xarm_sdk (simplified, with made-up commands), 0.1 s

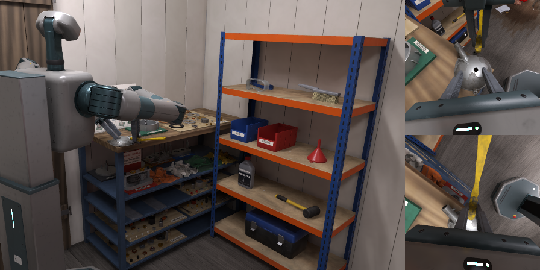R 586 71 904, 1 1 -100, -97 -25 -1, 21. L 562 187 906, 33 -57 -75, -88 -48 -2, 58. Base. Camera -823 -1152 1470, 84 47 -28, 50 -86 4
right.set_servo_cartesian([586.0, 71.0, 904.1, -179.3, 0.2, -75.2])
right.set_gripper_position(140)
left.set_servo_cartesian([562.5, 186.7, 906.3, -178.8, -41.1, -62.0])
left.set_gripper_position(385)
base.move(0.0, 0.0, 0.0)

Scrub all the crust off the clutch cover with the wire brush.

right.set_servo_cartesian([605.1, 75.1, 900.2, -180.0, -0.1, -75.3])
right.set_gripper_position(2)
left.set_servo_cartesian([561.9, 186.8, 893.5, -180.5, -40.1, -60.9])
left.set_gripper_position(384)
